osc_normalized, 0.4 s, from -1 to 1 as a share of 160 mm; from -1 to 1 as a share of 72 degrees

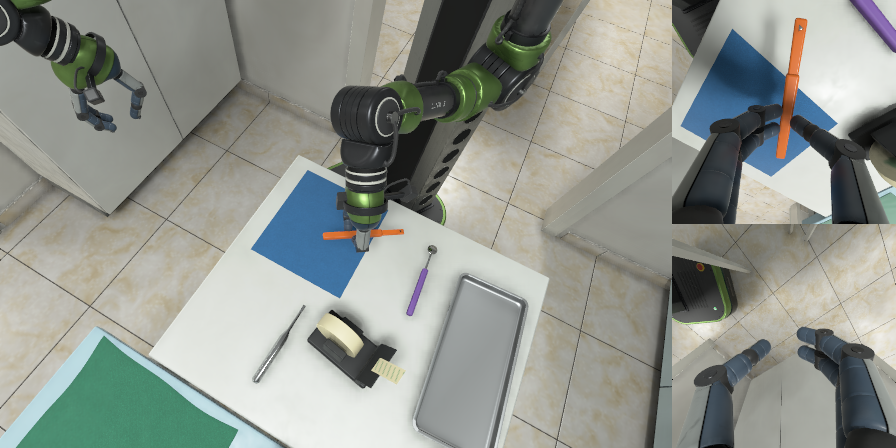R 678 -64 141, 0 0 -100, 100 0 0, 29, tips 0 -23 145, 12 22 146, -12 22 146. L 397 316 78, -1 -1 -100, 39 92 -2, 9, tips 0 15 145, 12 -10 147, -12 -11 146. Base. Camera 603 524 669, -27 -36 -89, -86 50 7

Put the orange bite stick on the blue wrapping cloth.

[0.000, 0.000, 0.000, 0.000, 0.000, 0.000, 0.54, 0.000, 0.000, 0.000, 0.000, 0.000, 0.000, 0.000, 0.000, 0.000, 0.117, -0.356, -0.054, -0.001, 0.003, -0.335, 1.00, 0.000, 0.000, 0.000, 0.000, 0.000, 0.000, 0.000, 0.000, 0.000, 0.000, 0.000, 0.000]
